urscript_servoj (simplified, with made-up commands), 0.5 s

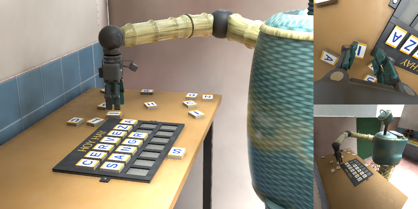R joints 98 23 87 99 97 89 -137, 715 63 56, 0 0 -100, -53 85 1, 52. Torso joints 546. Base. Camera -321 1038 508, 62 -72 -31, -76 -65 -3
servoj([1.7102, 0.4025, 1.5111, 1.7205, 1.7016, 1.5453, -2.3924])
rq_move(137)
set_torso([0.546])
set_base([0.000, 0.000, 0.0000])

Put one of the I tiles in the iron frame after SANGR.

servoj([1.6988, 0.4039, 1.4941, 1.6830, 1.6811, 1.5340, -2.4488])
set_base([0.000, 0.000, -0.0005])
